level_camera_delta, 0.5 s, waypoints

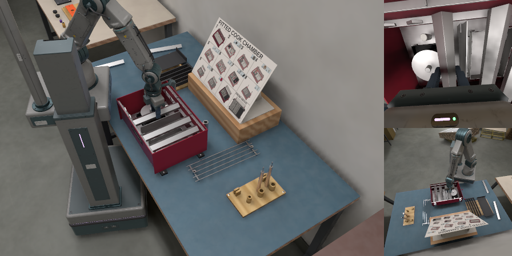R -167 1140 1139, 0 100 -1, 50 -1 -87, 36. Base. Camera 1252, 0 74 68, 100 0 0

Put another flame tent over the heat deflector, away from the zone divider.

R500499500500500500515 B500500500
